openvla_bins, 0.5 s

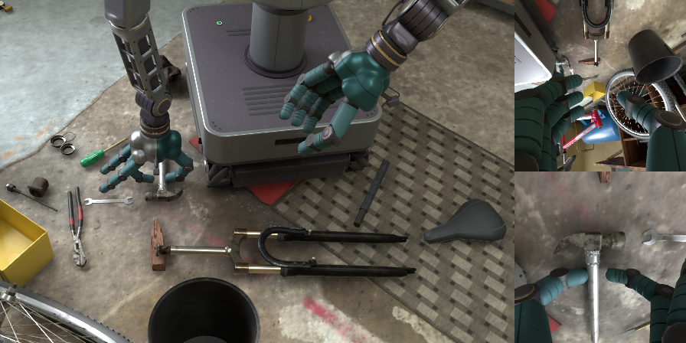R -314 29 1772, -10 65 76, -99 3 -16, 32, tips 0 -38 208, 37 163 208, 0 23 211, -37 164 207. L 107 -92 1268, -62 61 50, 10 69 -71, 70, tips 0 50 232, 37 -48 235, 0 -48 235, -37 -47 234. Camera 1402, 7 -64 -76

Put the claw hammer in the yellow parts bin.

131 126 130 128 128 128 47 128 132 128 128 128 128 128 127 127 128 128 128 128 128 128 128 128 128 89 128 128 128 128 128 128 128 128 128 128 128 128
